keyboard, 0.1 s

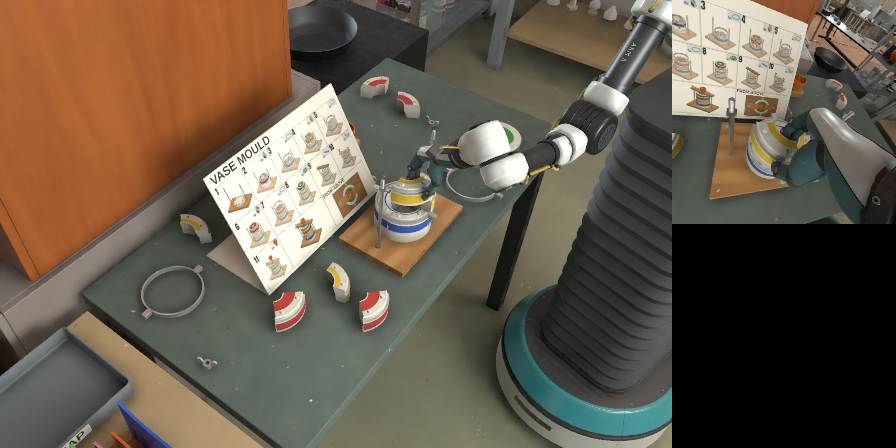R 187 977 1041, -23 97 -11, -43 0 90, 26, tips 15 26 124, 23 67 125, 6 66 125, -10 43 56, -22 42 51. Base. Camera 1148, 0 72 69, 100 0 0

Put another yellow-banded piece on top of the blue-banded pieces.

> f8 x15
